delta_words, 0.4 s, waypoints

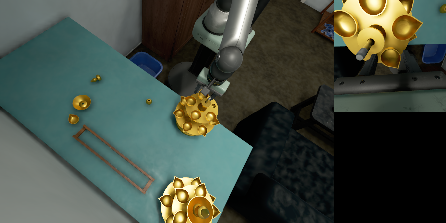R 243 615 347, -1 100 0, -85 -1 53, 55. Camera 808, 13 91 39, 99 -15 0

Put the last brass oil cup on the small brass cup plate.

R up 11 away 2 open 12
